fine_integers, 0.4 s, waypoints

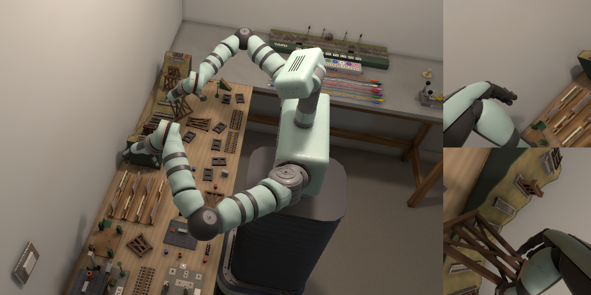R 540 -262 202, 25 -72 -64, 76 56 -34, 32, tips 13 9 105, 12 69 105, 5 38 52. L 522 203 326, 0 0 -100, -100 0 0, 81, tips 13 10 103, 18 -89 104, 3 -90 105. Base. Camera 188 978 1394, 6 -64 -76, -98 -18 7
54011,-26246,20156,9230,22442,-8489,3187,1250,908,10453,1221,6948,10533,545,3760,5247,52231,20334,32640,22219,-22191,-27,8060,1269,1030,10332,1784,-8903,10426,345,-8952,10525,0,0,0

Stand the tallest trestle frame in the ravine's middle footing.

57691,-28775,19738,11636,16932,-10756,1636,1410,3702,9855,1526,4238,9921,544,3711,5314,52272,20385,32607,22212,-22189,-26,8060,1269,1030,10332,1784,-8903,10426,345,-8952,10525,1,-9,1
